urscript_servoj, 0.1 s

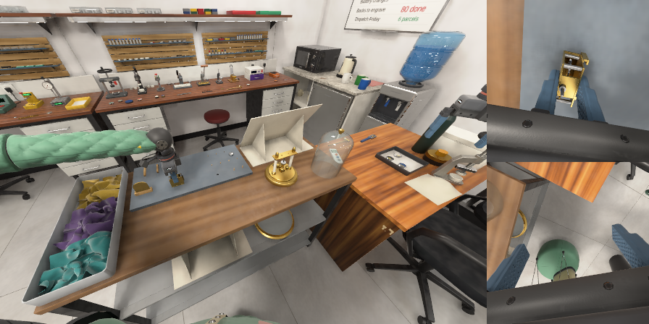R joints 98 85 -82 108 -85 104 -133, 618 -624 322, 1 0 -100, -40 -91 0, 110. L joints 92 67 -105 122 -97 78 -8, 630 349 59, 0 0 -100, 89 46 0, 24. Torso joints 685. Base. Head 4 41. Camera 144 4 602, 75 5 -66, 7 -100 0
servoj([1.7187, 1.4870, -1.4384, 1.8791, -1.4780, 1.8220, -2.3212]) # right
rq_move(0) # right
servoj([1.5978, 1.1740, -1.8407, 2.1208, -1.7000, 1.3529, -0.1356]) # left
rq_move(200) # left
set_torso([0.685])
set_base([0.000, 0.000, 0.0000])
set_head([0.0681, 0.7150])

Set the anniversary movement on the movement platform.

servoj([1.6014, 1.1740, -1.8374, 2.1202, -1.6949, 1.3580, -0.1373]) # left
rq_move(221) # left
set_base([0.000, 0.000, -0.0002])
